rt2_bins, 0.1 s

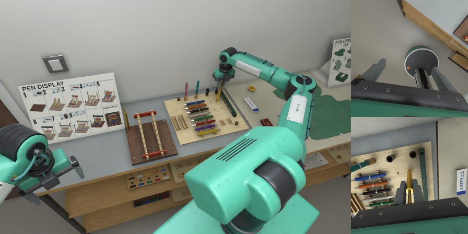R 595 -612 117, 0 0 -100, -37 -93 0, 15. L 426 282 331, 0 0 -100, 0 -100 0, 110. Camera 45 201 915, 50 -44 -75, -63 -78 4

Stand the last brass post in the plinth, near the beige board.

0 128 128 128 128 128 128 255 128 128 128 128 128 128 0
